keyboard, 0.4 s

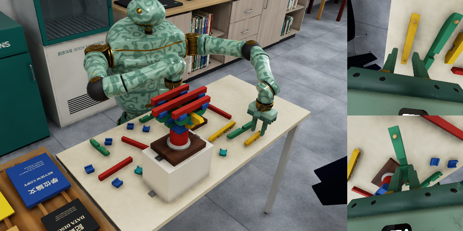R 17 706 1038, 0 100 0, -99 0 -13, 15. L 387 792 1037, 1 100 1, -70 0 72, 34. Base. Camera 1642, 2 57 82, 100 -3 0

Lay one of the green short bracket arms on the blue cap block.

R> d21 r28 w29 e16 x14
